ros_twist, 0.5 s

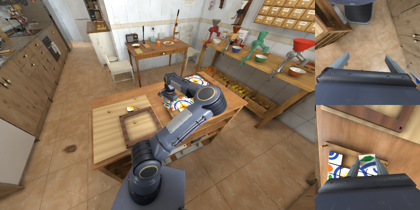R 16 -638 85, 0 0 -100, 84 -54 0, 48. L 405 183 324, 0 0 -100, 0 100 0, 110. Base. Head -79 47. Camera -14 -80 667, 13 -67 -73, -98 -20 0

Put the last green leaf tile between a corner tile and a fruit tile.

right_twist: {linear: {x: -0.137, y: 0.046, z: -0.042}, angular: {x: 0.01, y: 0.00, z: -0.78}}
right_gripper: {position: 0.039}
left_twist: {linear: {x: -0.001, y: 0.001, z: 0.000}, angular: {x: 0.00, y: 0.00, z: 0.00}}
left_gripper: {position: 0.110}
cmd_vel: {linear: {x: 0.000, y: 0.000}, angular: {z: 0.000}}
head: {pan: 0.00, tilt: 0.00}
